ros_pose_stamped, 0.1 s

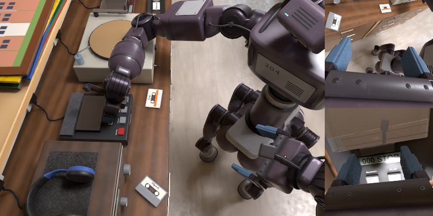R 648 -408 81, 25 -24 -94, -71 -70 0, 74. L 554 90 379, -5 -81 -58, -94 -17 31, 94. Camera 853 118 892, -38 -41 -83, -73 68 0
right_pose: {position: {x: 0.6480, y: -0.4080, z: 0.0809}, orientation: {x: 0.908, y: -0.379, z: 0.164, w: 0.066}}
right_gripper: {position: 0.0740}
left_pose: {position: {x: 0.5536, y: 0.0897, z: 0.3794}, orientation: {x: 0.724, y: -0.518, z: 0.244, w: 0.386}}
left_gripper: {position: 0.0940}

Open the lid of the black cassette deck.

right_pose: {position: {x: 0.6497, y: -0.4101, z: 0.0715}, orientation: {x: 0.909, y: -0.378, z: 0.161, w: 0.065}}
left_pose: {position: {x: 0.5535, y: 0.0895, z: 0.3795}, orientation: {x: 0.723, y: -0.518, z: 0.244, w: 0.387}}
